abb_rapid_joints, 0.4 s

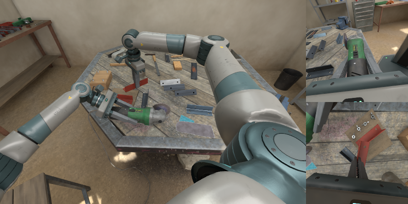R joints 89 50 -88 88 -93 91 -48, 671 -374 128, 3 -3 -100, 100 -7 3, 3. L joints 67 -1 -75 67 -60 76 -76, 496 -248 105, -60 -62 -51, -72 69 0, 60. Torso joints 612. Base. Head -39 44. Camera 123 -55 603, 56 -45 -70, -62 -78 0
T_ROB_R: MoveAbsJ [89.0,49.8,-88.1,88.2,-93.4,90.6,-48.0], vmax, fine, tool0;
T_ROB_R: g_MoveTo 3.3;
T_ROB_L: MoveAbsJ [67.1,-0.7,-74.7,66.7,-60.3,75.6,-76.5], vmax, fine, tool0;
T_ROB_L: g_MoveTo 59.7;
Set_torso [612.0];
Set_base [0.0,0.0,0.0];
Set_head [-38.6,43.9];

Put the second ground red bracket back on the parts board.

T_ROB_R: MoveAbsJ [86.5,32.9,-89.1,61.6,-92.7,87.3,-14.1], vmax, fine, tool0;
T_ROB_R: g_MoveTo 0.4;
T_ROB_L: MoveAbsJ [67.0,-0.5,-74.2,67.0,-59.7,75.7,-76.6], vmax, fine, tool0;
T_ROB_L: g_MoveTo 49.6;
Set_base [0.0,0.1,0.0];
